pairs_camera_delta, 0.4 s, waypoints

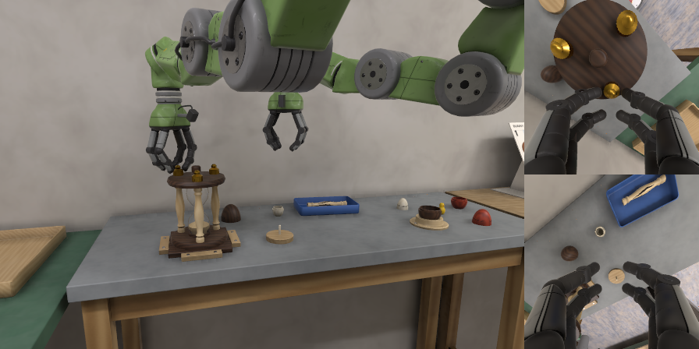R 64 -81 950, 0 98 19, 95 6 -31, 32, tips 19 -24 146, 18 24 146, -18 24 146, -18 -23 146. L -219 -21 841, 1 98 19, -61 16 -78, 27, tips 18 21 146, 18 -22 146, -18 -15 144, -18 15 144. Base. Camera 334, -1 -98 -20

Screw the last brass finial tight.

R: position x=+0 y=+0 z=-1 rotation rx=+0.0 ry=-0.2 rz=-0.1 grip=+1 thumb thumb_x=+0 thumb_y=-1 thumb_z=+0 index index_x=+0 index_y=+0 index_z=+0 middle middle_x=+0 middle_y=-1 middle_z=+0 ring ring_x=+0 ring_y=+1 ring_z=+0 | L: position x=-2 y=+4 z=-16 rotation rx=-0.2 ry=-54.8 rz=-10.8 grip=+1 thumb thumb_x=+0 thumb_y=+1 thumb_z=+1 index index_x=+0 index_y=+0 index_z=+1 middle middle_x=+0 middle_y=-5 middle_z=+2 ring ring_x=+0 ring_y=+7 ring_z=+2 | base forward=+0 left=+0 turn_left=+0.0
